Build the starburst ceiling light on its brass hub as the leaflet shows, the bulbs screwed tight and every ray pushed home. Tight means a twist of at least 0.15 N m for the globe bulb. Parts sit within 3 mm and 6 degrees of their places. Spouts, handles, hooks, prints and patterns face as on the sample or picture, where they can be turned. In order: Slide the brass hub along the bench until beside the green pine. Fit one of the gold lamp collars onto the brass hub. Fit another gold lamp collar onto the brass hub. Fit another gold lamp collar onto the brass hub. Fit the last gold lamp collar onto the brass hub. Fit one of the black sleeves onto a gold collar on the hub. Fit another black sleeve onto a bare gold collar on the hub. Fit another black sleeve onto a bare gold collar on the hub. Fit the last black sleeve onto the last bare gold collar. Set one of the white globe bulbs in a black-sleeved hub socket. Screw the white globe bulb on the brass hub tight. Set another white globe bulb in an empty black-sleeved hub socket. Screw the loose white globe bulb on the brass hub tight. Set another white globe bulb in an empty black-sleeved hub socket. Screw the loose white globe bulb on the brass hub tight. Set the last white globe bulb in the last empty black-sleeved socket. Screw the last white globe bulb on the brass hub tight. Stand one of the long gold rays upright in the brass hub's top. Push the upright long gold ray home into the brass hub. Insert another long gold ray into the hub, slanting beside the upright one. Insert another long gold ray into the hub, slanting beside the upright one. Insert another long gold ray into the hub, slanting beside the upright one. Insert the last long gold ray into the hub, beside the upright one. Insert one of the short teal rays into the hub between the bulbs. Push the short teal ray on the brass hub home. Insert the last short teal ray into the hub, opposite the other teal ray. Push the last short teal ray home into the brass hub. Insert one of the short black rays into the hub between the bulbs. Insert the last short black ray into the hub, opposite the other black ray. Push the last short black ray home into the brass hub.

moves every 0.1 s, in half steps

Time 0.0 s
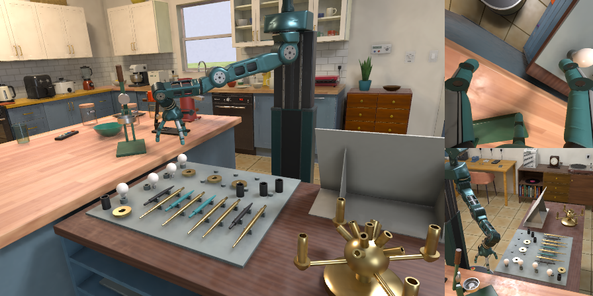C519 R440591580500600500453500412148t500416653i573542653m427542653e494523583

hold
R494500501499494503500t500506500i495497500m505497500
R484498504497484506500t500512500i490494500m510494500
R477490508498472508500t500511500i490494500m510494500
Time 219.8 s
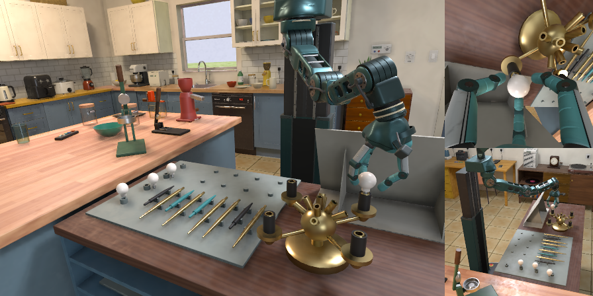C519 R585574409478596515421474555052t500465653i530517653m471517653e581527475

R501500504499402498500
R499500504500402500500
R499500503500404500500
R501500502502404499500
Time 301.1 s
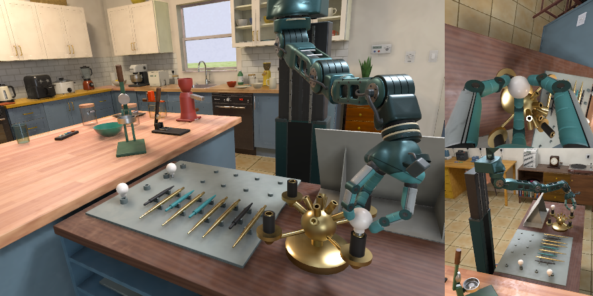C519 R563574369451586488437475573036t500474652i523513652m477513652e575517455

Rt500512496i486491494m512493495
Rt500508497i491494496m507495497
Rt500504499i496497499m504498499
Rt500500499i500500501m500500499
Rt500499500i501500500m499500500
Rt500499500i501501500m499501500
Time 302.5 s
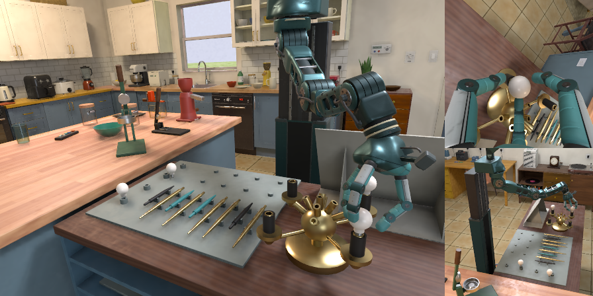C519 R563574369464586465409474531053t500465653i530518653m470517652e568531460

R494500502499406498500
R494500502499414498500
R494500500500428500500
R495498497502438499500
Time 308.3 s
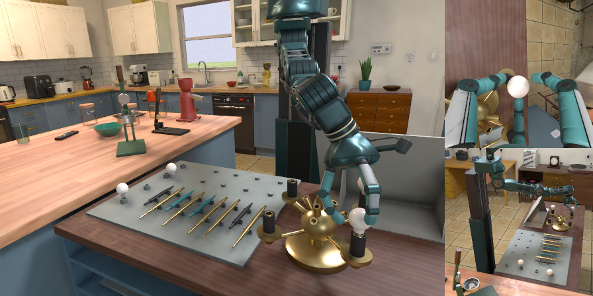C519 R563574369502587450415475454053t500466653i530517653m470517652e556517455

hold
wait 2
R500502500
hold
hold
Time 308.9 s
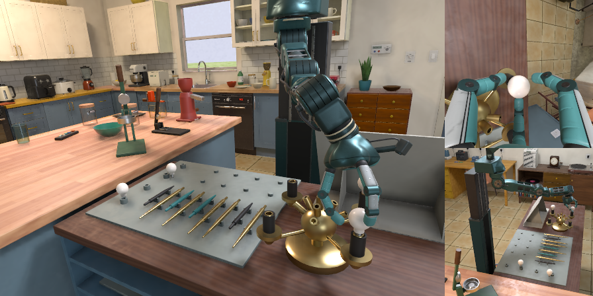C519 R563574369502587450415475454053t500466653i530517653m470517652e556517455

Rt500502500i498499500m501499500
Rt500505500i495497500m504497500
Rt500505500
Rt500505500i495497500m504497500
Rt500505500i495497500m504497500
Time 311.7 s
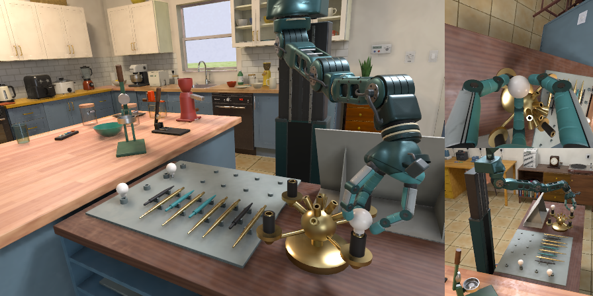C519 R563574369451587488437475574040t500472653i524514653m476514652e575516455

Rt500498500i502501500m498501500
R500500500500492500500t500494500i506503499m494503500
R498500501500472500500
R497500503500454500500
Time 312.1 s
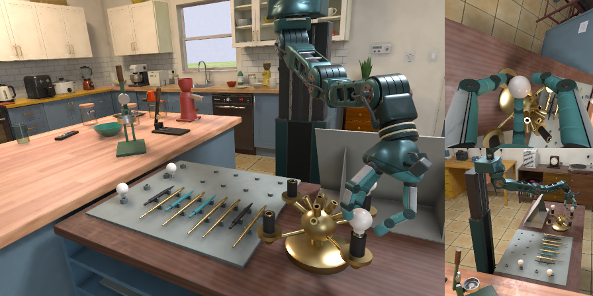C519 R564575369453587482428475565052t500466653i530517652m471517652e574521456

R497500503500444500500
R495500504500430500500
R496500506500416500500
R493500504500408500500
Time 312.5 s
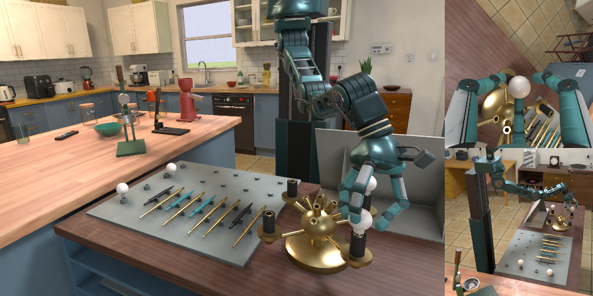C519 R564574369469586460405475519053t500465653i531518652m470517652e567532460

R492500502500408500500
R494500500500418500500
R496500499502430499500
R496498499502438499500
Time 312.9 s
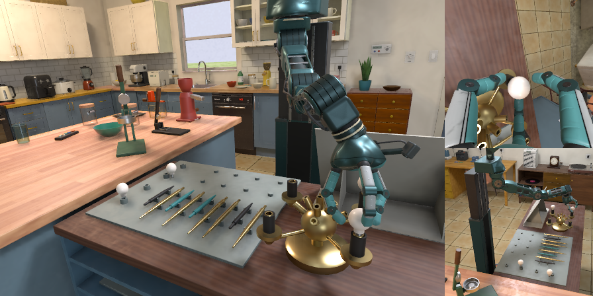C519 R563575369495587450410475464053t500465653i531518652m470517652e558526458

R498498501500460500500
R499498503500484500500
R501500502
hold
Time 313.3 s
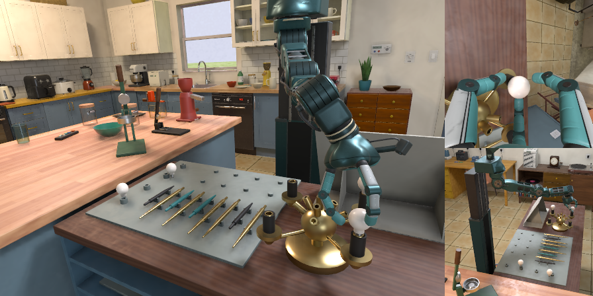C519 R563574369502587450415475453053t500465653i531518652m470517652e556518455

hold
Rt500503499i498499500m502499500
Rt500506499i496498500m504498500
Rm504498500
Rt500504500i496498500m504498500
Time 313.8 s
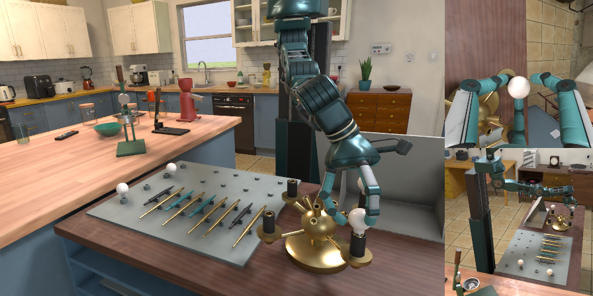C519 R563574369502587450415475454046t500470652i528516652m473516652e556517455

Rt500504500i496498500m504498500
Rt500504500i496498500m504498500
Rt500504500i496498500m504498500
R500500500500506500500t500499500i496498500m500500499
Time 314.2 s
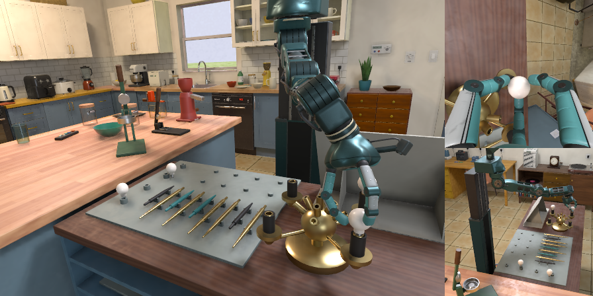C519 R563574369502587450415475454039t500473653i524514652m476514653e556518455

R502502499500526500500t500502499i497498499m504498498
R504502499500548500500t500507497i492496496m509495496
R504500499500564500500t500509497i491495496m511494496
R506500498500578500500t500509497i490494496m511493496
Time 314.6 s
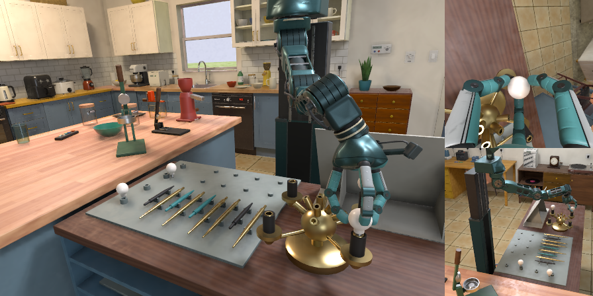C519 R563575369487587452405475481037t500474652i523513652m477513652e560528459

R506500498498588501500t500508498i492495497m510494497
R506500498498592501500
R505500496500590500500
R503500497500574500500t500509497i490494496m511493496
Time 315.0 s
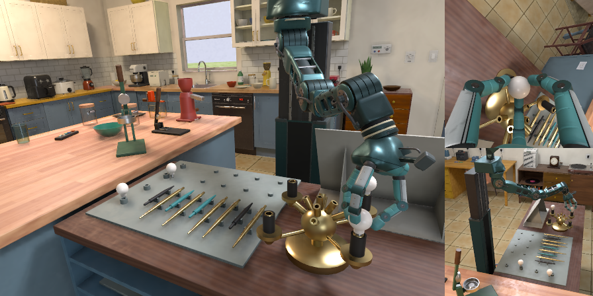C519 R563575369460587470413475542036t500474652i523513652m477513652e569530459

R503500497498558501500t500510496i489493495m512492495
R501500497498550501500t500511496i487492494m513492494
R501500497500542500500t500507497i491495496m509494496
R500500500500524500500m509494496
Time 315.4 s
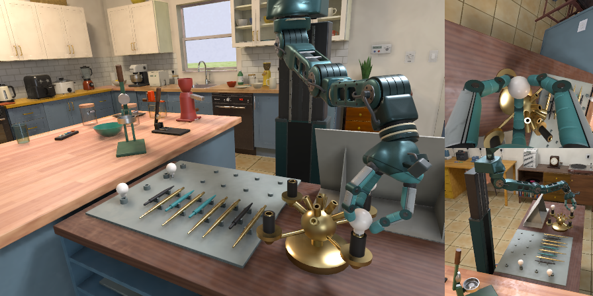C519 R563575369451586487435475571036t500474652i523513652m477513652e574518455

Rm509494496
Rm509494496
hold
hold
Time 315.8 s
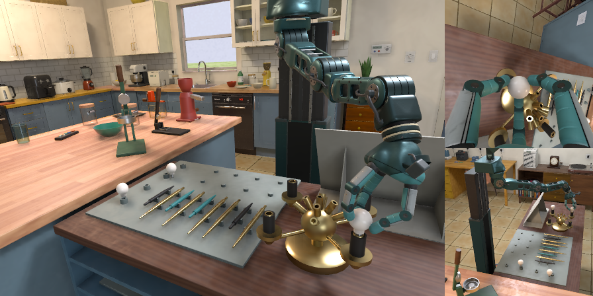C519 R563575369451586488437475574036t500474652i523513652m477513652e575516455

Ri492495497m508495497
Rt500503499i497498499m503498499
Rt500499500i501500500m499500500
Rt500499500
Rt500498500i501501500m499501500
R500500500500496500500t500498500i502501500m498501500
R500500500500478500500t500496500i504502500m496502500
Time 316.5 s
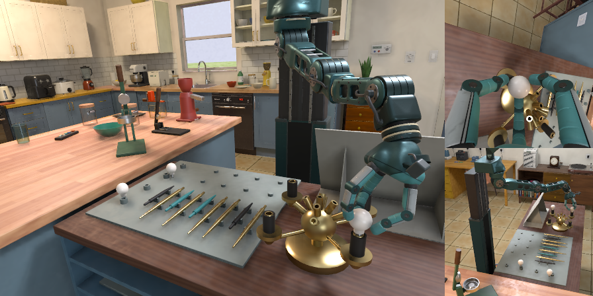C519 R564575369451586487435475572042t500470652i526515652m475515652e575517455

R499500503500458500500t500495500i505503500m495503500
R497500505500446500500t500496500
R496500506500436500500
R494500506500422500500t500499500
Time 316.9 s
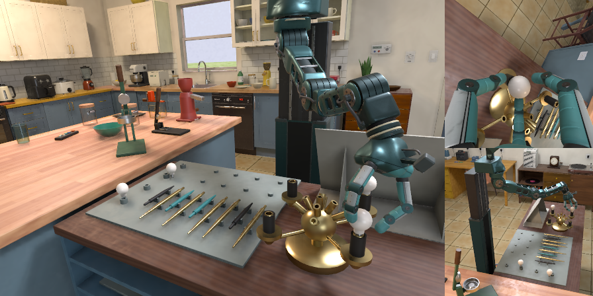C519 R564575369461586468411475539052t500466652i530517652m470517652e570530459

R495500504502410499500
R494500502502406499500
R494500500499414498500
R494500500499428498500
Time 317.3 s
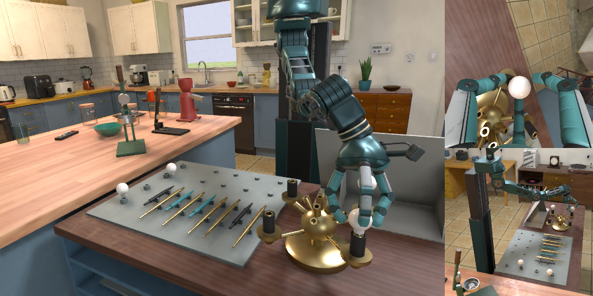C519 R563575369488586451406475478053t500466652i530517652m470517652e560530460

R496498499500438500500
R498498501502454499500
R500498500502476499500
hold
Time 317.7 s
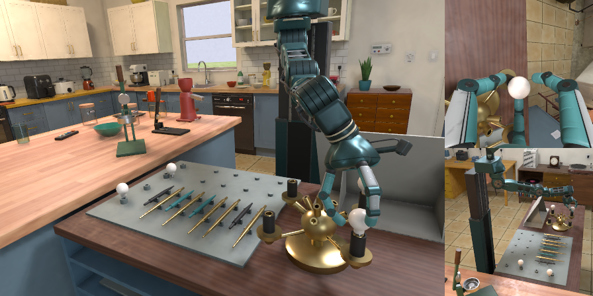C519 R563575369502587450415475453053t500466652i530517652m470517652e556517455

R500500500
hold
Rt500505500i496498500m504497500
hold
Rt500505500i496498500m504497500
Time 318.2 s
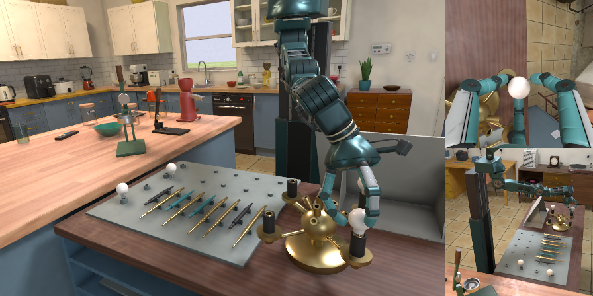C519 R563575369502587450415475453045t500470652i527516652m474515652e556516455

Rt500505500i496498500m504497500
Rt500505500i496498500m504497500
Rt500505500i496498500m505497500
Rt500499500i496497500m500500499
Rt500504498i495497498m506497497
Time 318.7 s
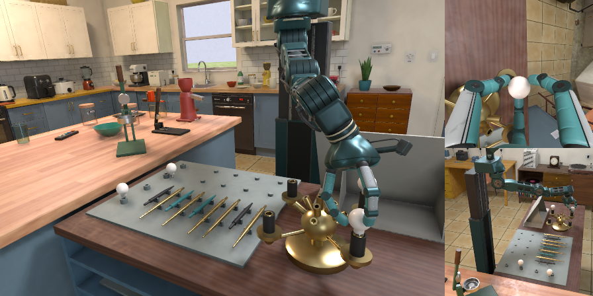C519 R563575369502587450415475454039t500473653i524514653m476514653e556516455

R500502500500514500500t500509496i490494495m511494495
R502500499500538500500
R504500501500556500500
R504500501498568501500i492495497
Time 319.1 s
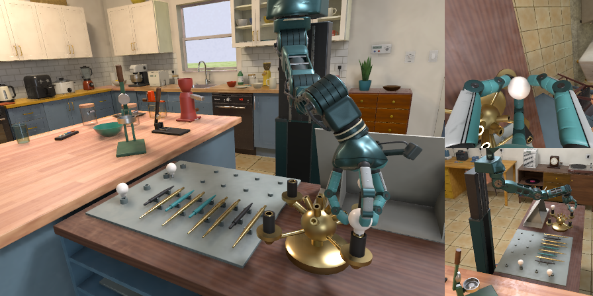C519 R563575369488587452405475480036t500474652i523513652m477513652e559526458

R504500499498582501500
R504500499500590500500
R503500497500594500500i490494496m510493496
R503500497500584500500t500510497i489494495m512493495
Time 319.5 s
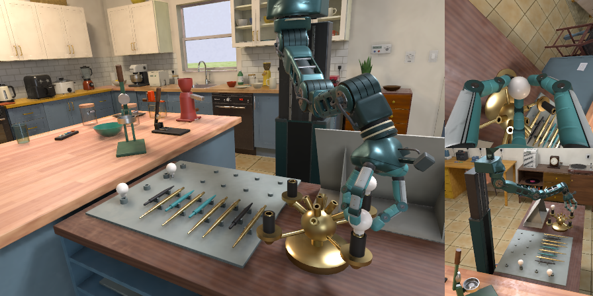C519 R563575369461587469412475541036t500474652i523513652m477513652e568531460

R503498497500568500500i488493495m513492495
R502500499500556500500t500511496i487492494m514491494
R499500498500550500500
R500500500500534500500m513492494
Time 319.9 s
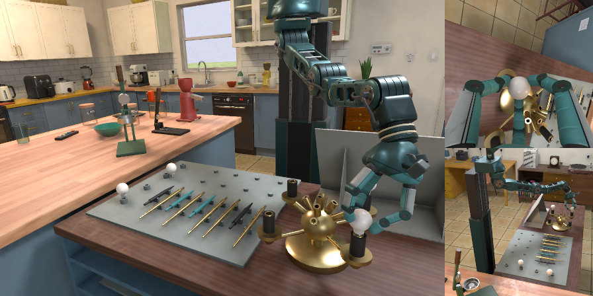C519 R563575369453587485433475570036t500474652i523513652m477513652e574520456

Rm513491494
hold
Rt500510496i489493495m512492495
Rt500506498i493496497m508495497
Rt500503499i497498499m503498499
Rt500499500i499500500m499500500
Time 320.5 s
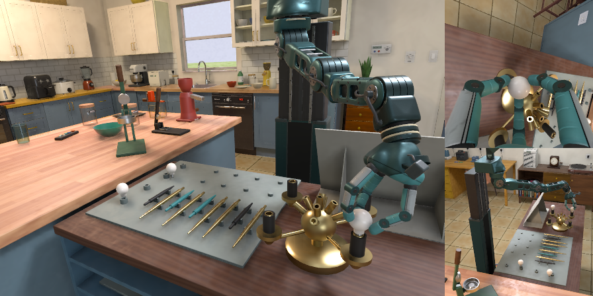C519 R563575369452587488437475574037t500474652i523514652m477513652e574516455

Ri501500500
Rt500499500i501501500m499501500
Rt500498500i502501500m498501500
R500498500500498500500t500495500i504502500m496502500
R499498503500482500500t500493500i505503500m495503500
